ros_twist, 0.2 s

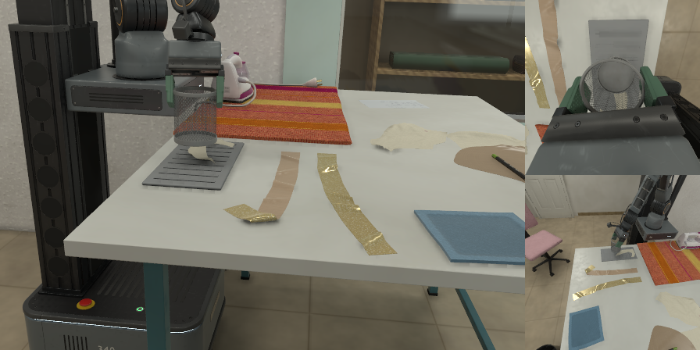R 289 -387 882, 9 -43 -90, -98 -18 -1, 78. Camera 505 -1299 1067, -9 94 -33, 99 11 3

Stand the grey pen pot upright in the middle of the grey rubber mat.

twist: {linear: {x: 0.003, y: 0.079, z: -0.066}, angular: {x: 0.00, y: 0.03, z: 0.06}}
gripper: {position: 0.072}
